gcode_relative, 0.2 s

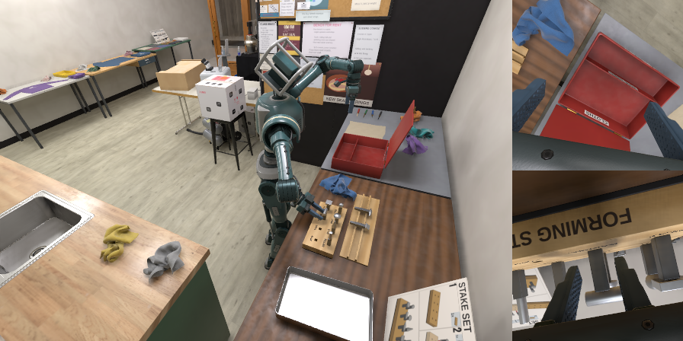R 260 -368 63, 84 -31 -46, 34 94 -1, 38. L 402 107 428, 0 0 -100, 0 100 0, 110. Base. Camera 121 -1238 1005, -16 78 -61, 99 14 -7

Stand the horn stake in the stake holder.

T1 G91 G1 X-12.9 Y-1.0 Z1.7 A1.1 B1.9 C0.0 S37.7
